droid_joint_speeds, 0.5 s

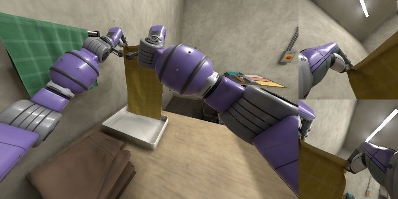R joints 127 3 -68 69 -16 -68 72, 748 37 474, 94 -12 -33, 32 -4 95, 0, tips 14 45 121, 17 55 125, 3 52 124, -13 49 122. L joints 116 29 -40 66 19 -25 33, 806 214 483, 94 -11 -33, -32 4 -95, 0, tips 9 -44 123, 21 -45 124, 3 -54 128, -12 -47 122. Torso joints 333. Base. Head 7 26. Camera 203 11 445, 89 11 -43, 12 -99 0

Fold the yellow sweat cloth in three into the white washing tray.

[0.00, 0.03, -0.06, 0.01, 0.04, -0.01, 0.04, 1.00, 0.000, 0.000, 0.000, 0.000, 0.000, 0.000, 0.000, 0.000, 0.000, 0.000, 0.000, 0.000, -0.04, -0.01, 0.02, 0.00, -0.03, 0.01, 0.02, 1.00, 0.000, 0.000, 0.000, 0.000, 0.000, 0.000, 0.000, 0.000, 0.000, 0.000, 0.000, 0.000, -0.003, 0.000, 0.000, 0.000, 0.00, 0.00]
